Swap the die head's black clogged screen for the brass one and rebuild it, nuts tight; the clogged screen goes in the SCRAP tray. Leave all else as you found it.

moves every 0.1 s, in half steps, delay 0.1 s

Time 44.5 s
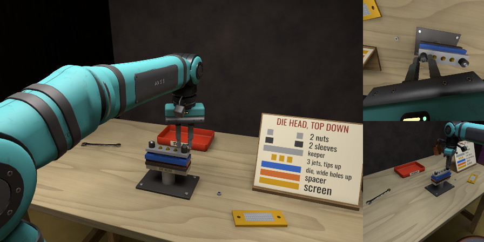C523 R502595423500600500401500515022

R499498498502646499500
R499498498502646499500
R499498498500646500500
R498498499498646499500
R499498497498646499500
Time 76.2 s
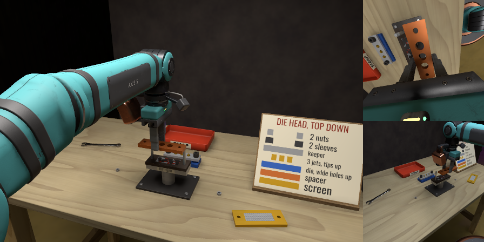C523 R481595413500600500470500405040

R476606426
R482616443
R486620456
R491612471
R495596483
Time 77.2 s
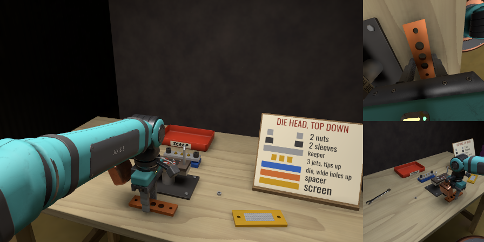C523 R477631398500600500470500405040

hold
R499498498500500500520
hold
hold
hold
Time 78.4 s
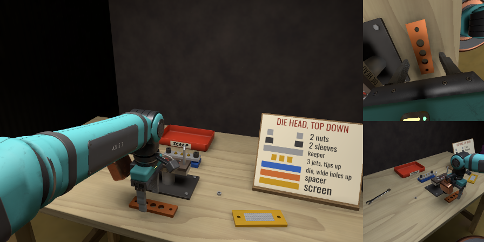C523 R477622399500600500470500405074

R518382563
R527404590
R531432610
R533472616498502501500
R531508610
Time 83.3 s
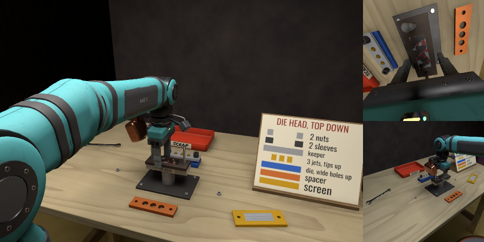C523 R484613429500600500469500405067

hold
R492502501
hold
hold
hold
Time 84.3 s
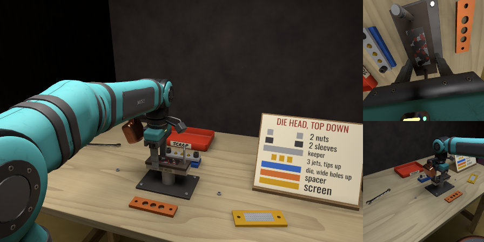C523 R482614430500600500469500405054

R499496498500500500490
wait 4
R499492498
R499488498
R499482498
R499478498
R499472498
R499468498
hold
hold
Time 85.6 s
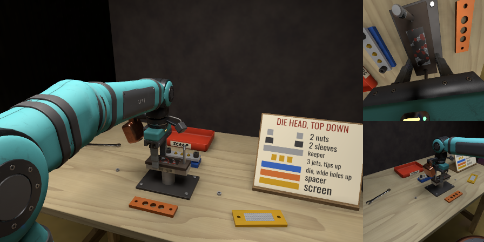C523 R482613430501600499469499405054

hold
hold
hold
hold
R499474498503500503500
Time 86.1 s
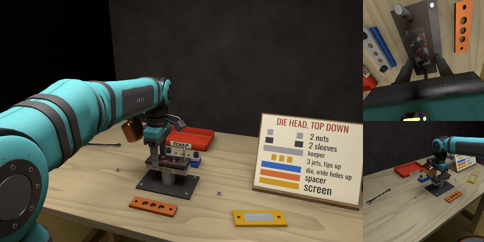C523 R482613430501600499469500405054

R499472498504500505500
R499472498504500507500
R499470498
R499470498502500506500
R499468498
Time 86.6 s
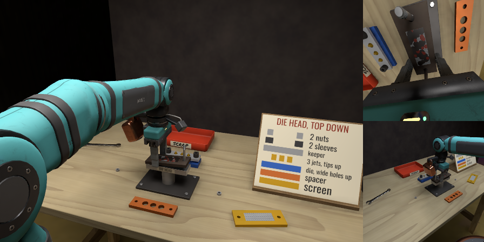C523 R482612430499600500469500405054

hold
hold
R499482498
R499494498
R499496498
R499498498
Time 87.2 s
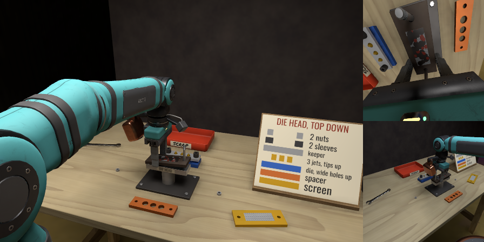C523 R482612430498600501469500405054

hold
hold
R499498498500500500513
hold
R499498498
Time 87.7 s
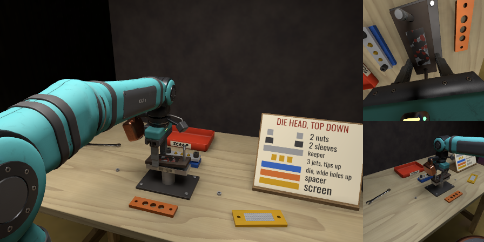C523 R482612430497600501469500405067

hold
hold
R497500499499500498500
R496502499
R492504501499500496500
R492504501499500496500
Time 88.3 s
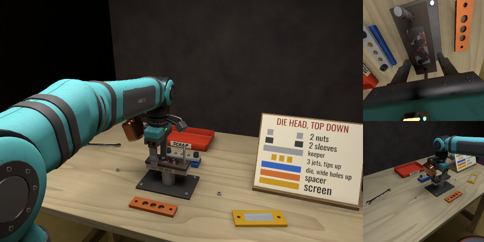C523 R481613430498600501469500405067

hold
hold
R499500498
hold
hold
hold
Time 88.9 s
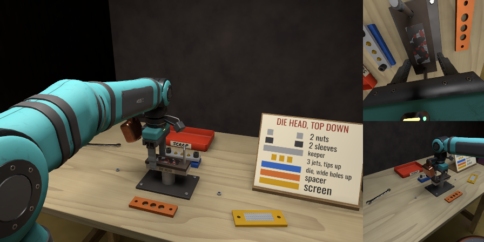C523 R480613430500600500469500405067

R499498498500500500460
R499498498500500500460
R499498498500500500460
R499498498500500500490
R499498498500500500490
R499498498500500500490
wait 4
R499492498
R499488498
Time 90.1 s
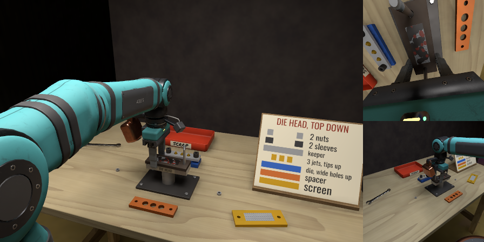C523 R480613430500600500469500405054

R499482498
R499478498
R499472498
R499468498
hold
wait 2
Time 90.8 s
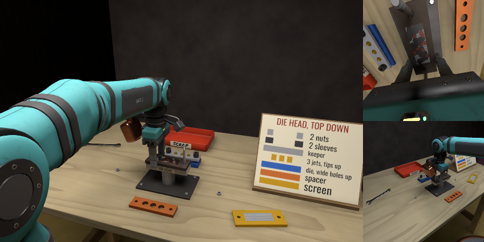C523 R480613430500600500469500405054

R499470498501500497500
R499470498501500496500
R499468498498500494500
R499468498499500496500
R499468498
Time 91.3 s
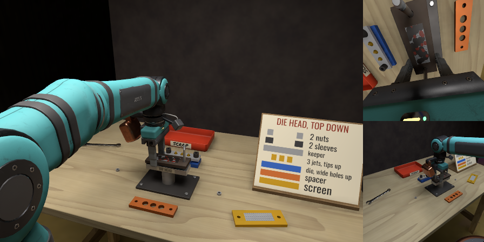C523 R480612430504600499469500405054

R497468499
hold
hold
R500486500499500498500
hold
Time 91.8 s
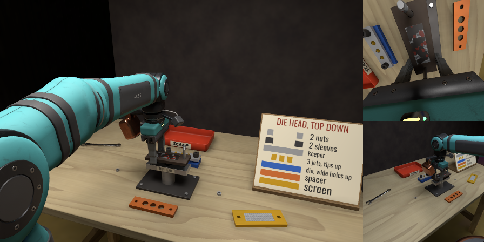C523 R480610430504600499469500405054

hold
R499482498
R499478498
R499474498499500496500
R499470498
R499468498
R499480498
R499482498
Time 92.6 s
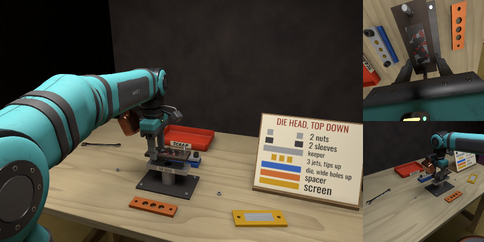C523 R480606430505600498469500405054

R499486498
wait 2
R499486498
R499480498
R499474498
R499468498
R499464498
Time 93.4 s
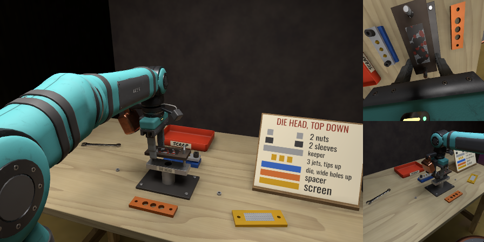C523 R480604430505600498469500405054

R499476498
R499482498
R499488498
hold
hold
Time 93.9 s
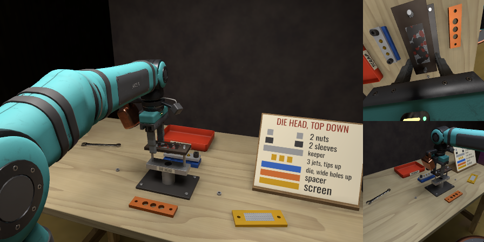C523 R480600430505600498469500405054

R499480498
R499466498
R499450498
R500444500
R500442506
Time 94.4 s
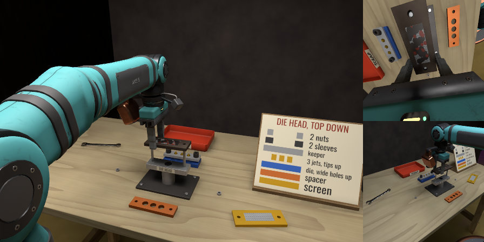C523 R480595430505600498469500405054

R502446518
R507464548
R514480580
R519498609
R521510628
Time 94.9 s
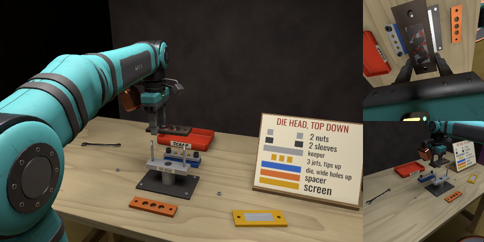C523 R482588441505600498469500405054

R521520634
R522526636
R522530636
R522534636
R521538634
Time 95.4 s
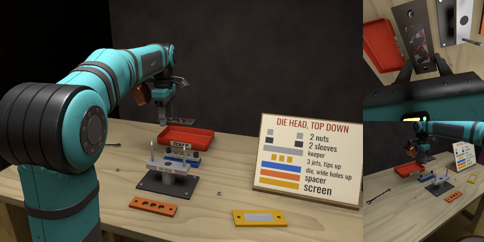C523 R487594470505600498469499405054

R520542632
R520546630
R519550628
R520556624
R517562615501502497500
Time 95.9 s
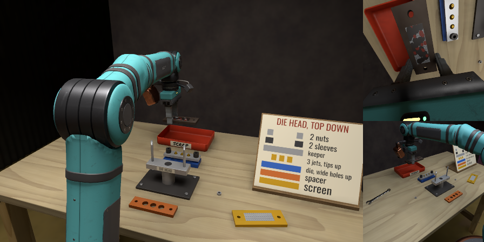C523 R491605497505600498469499405054

R512562589
R506556557
R503536527
hold
hold
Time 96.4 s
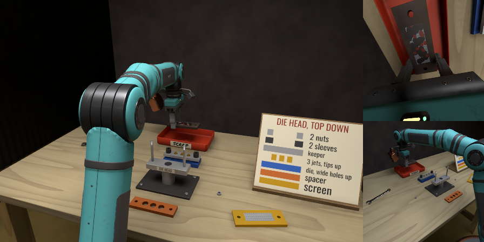C523 R493616510505600498468500405054

hold
hold
R496514499
R492536501
R492560501499502498500
R494568500
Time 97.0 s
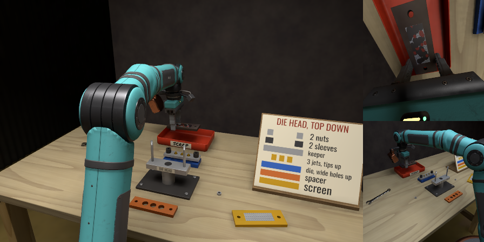C523 R492620510505600498468500405054

R497560497
R499544496500500500500
R499524496
hold
hold
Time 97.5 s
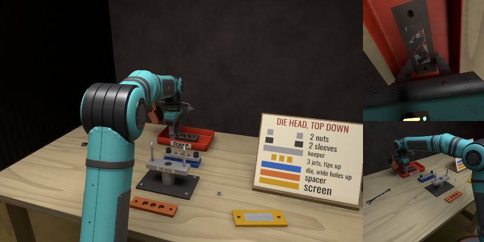C523 R492631510505600498467500406054

hold
R499498498500500500510
hold
hold
hold
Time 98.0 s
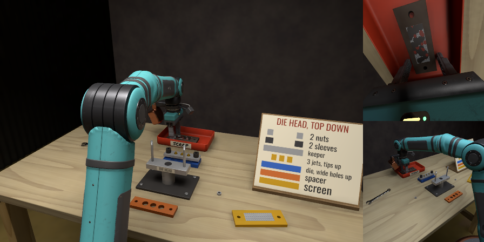C523 R492631510505600498467500406064

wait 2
R497474499500500500511
R499448498
R500416494
R505400483500498500500
R517398458500496500500
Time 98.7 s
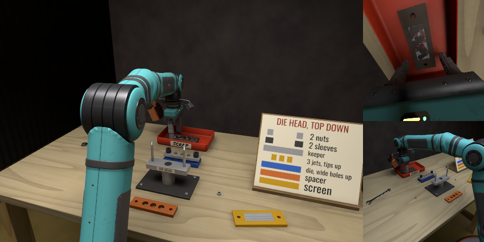C523 R492623510505600498467500406075

R531402430500494500500
R543418401500494500500
R551432385499492498500
R555450376499492498500
R556460374499490498500
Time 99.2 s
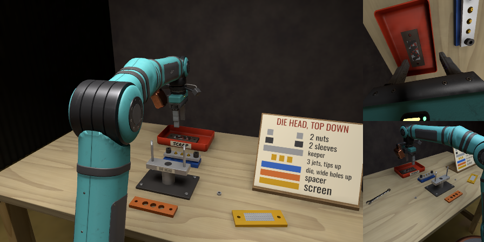C523 R500606494505600499471500404075

R556468371500490500500
R557474370500490500500
R559478369500490500500
R559484368500490500500
R558488368500490500500
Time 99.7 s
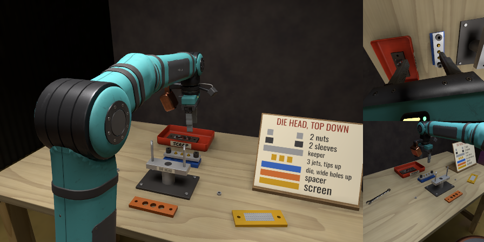C523 R512600468505600500478501402075

R558492367500490500500
R558494368500490500500
R557498368500490500500
R557502369500490500500
R559506368500490502500
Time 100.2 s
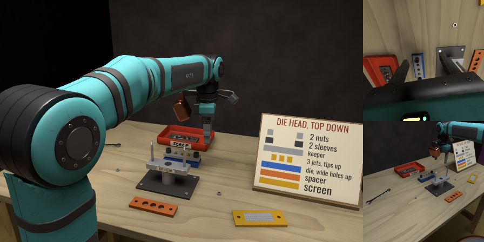C523 R524599441504600500486501401075

R559510369498490502500
R559514370498490502500
R557520369498490500500
R557526370500490500500
R557534371500490500500
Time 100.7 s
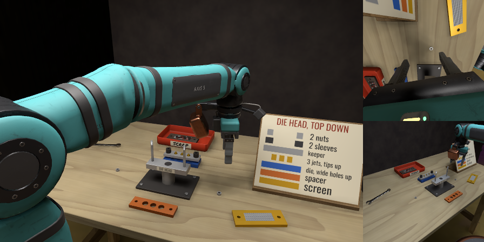C523 R536602414502600501493501400075

R555544377500492502500
R551558386500492502500
R545570399500494502500
R532576425
R520572452500496500500
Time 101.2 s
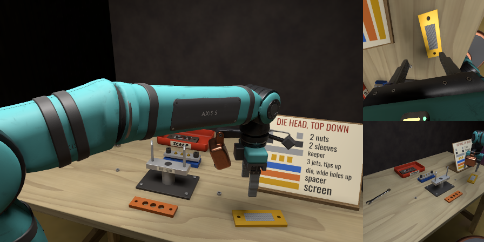C523 R547614391501600502499502400075

R508550478
hold
R500506496
hold
hold
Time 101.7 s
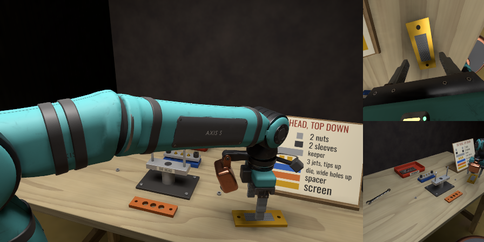C523 R549622386501600502501502400075

R500510496
R502526496
R502540496500502500500
R500546496
R500540498
R498532498500500500500
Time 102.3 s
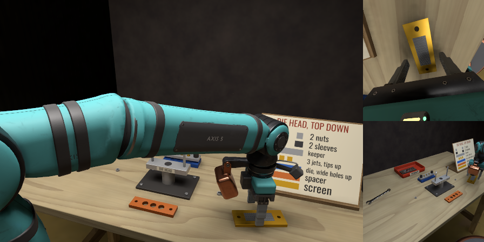C523 R549628386501600502500502400075

R498518498
hold
hold
hold
R500498498500500500460
R500498498500500500460
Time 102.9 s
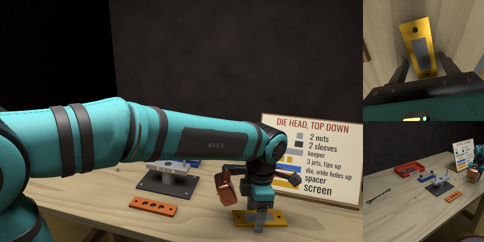C523 R549632386501600502500502400075

R498498498500500500460
R498496498500500500460
R498496498500500500490
R498496498500500500490
R498496498500500500490
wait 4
R498472498
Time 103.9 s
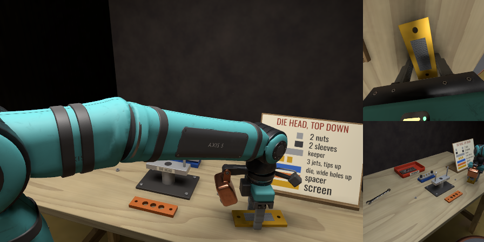C523 R549632386500600501500501400054

R496444500500502500500
R488406506500506500500
R476378514500508500500
R458368526500510498500
R441370535500512498500
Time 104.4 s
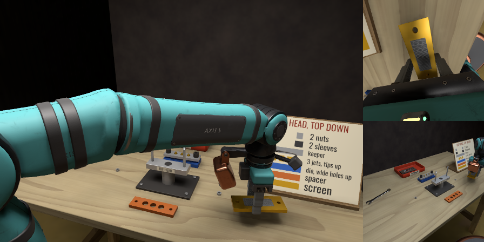C523 R546615388500600501496501400054

R424382547502514500500
R411396557502516500500
R401412564502516500500
R390426569500516500500
R386438573500514500500
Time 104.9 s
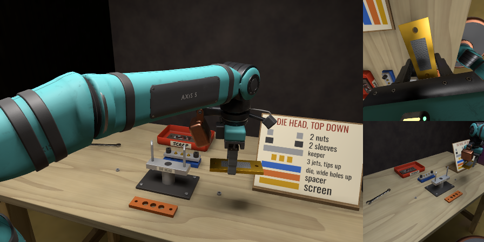C523 R529594400501600501485501401054

R382450576500514502500
R379462577502514502500
R377472579502516502500
R376482580502514502500
R377490580502514501500
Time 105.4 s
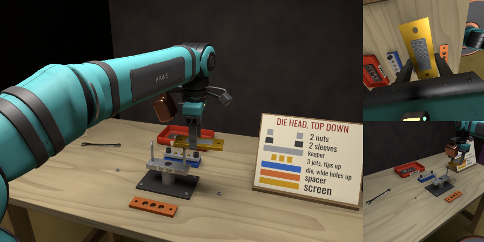C523 R504587416501600501475501403054

R387504573501510502500
R403514562501508502500
R433524541500506500500
R461526523
R483520507
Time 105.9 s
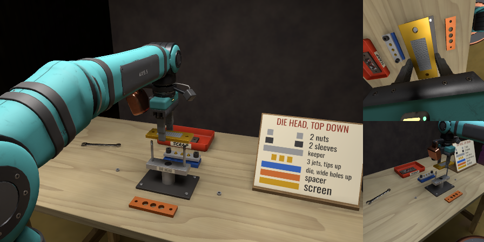C523 R486590428501600501469501405054

hold
hold
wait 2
R500500500
R502504499
R501510497
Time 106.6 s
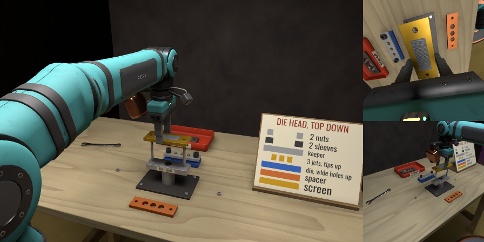C523 R486592428501600501469501405054

R501514497
R499520496
R499522498
R499522498
R499518498
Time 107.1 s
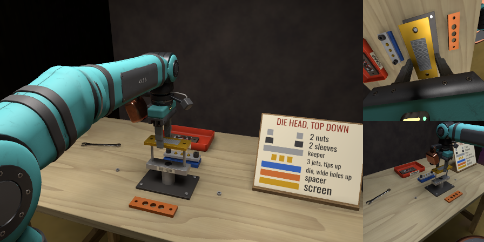C523 R486596428501600501469501405054

hold
R499504498
hold
hold
hold
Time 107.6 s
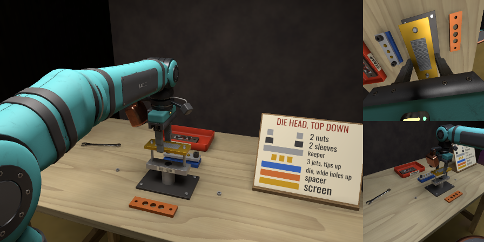C523 R486599428501600501469501405054

R499512498
R501528496
R501544496
R501546497
R499548498
R499544498
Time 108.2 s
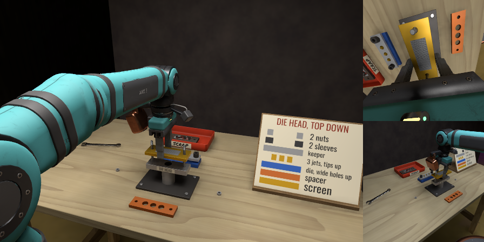C523 R486606428501600501469501405054

R499536498
R499522498
R499510498
hold
hold
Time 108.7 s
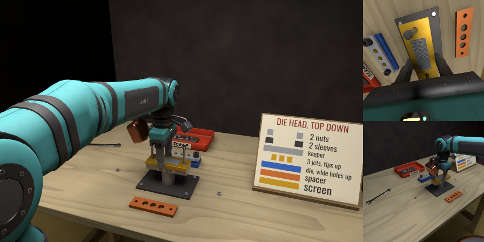C523 R486613428502600501469501405054

hold
R499500498501500502520
hold
hold
R499498498
hold
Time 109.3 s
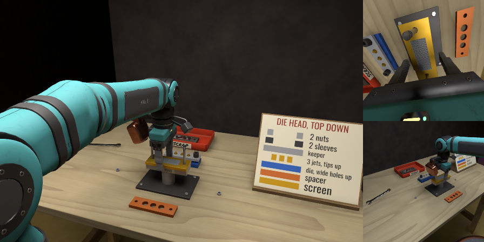C523 R486613428501600501469501405074

hold
R499480498500500500488
R498464494
R492454475
R484458452
R476470421
R469488399
